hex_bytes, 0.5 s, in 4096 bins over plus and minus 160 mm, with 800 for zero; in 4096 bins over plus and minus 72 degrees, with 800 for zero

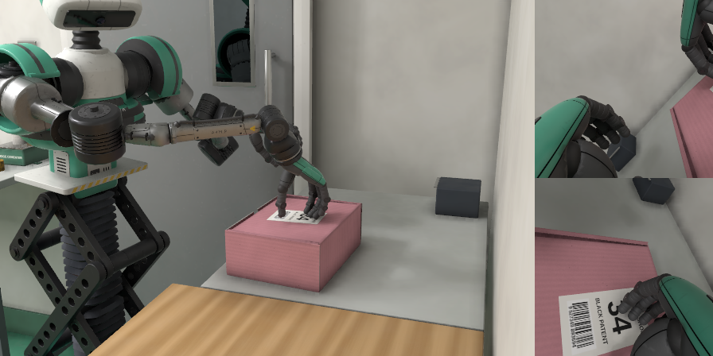R 55 411 1212, -18 98 4, 86 14 49, 52, tips 15 14 124, 21 80 125, 4 80 125, -12 81 122, -27 83 109. L 37 337 1403, 57 82 6, -78 52 36, 47, tips 15 -16 124, 21 -78 125, 4 -78 125, -12 -78 122, -27 -80 109. Base. Camera 531, 0 27 96, 100 1 0

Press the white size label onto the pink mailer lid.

8008008008008008007448008008008008008008008008008008008008008008007DD7FB80480980180A82B800800800800800800800800800800800800800800800800800800
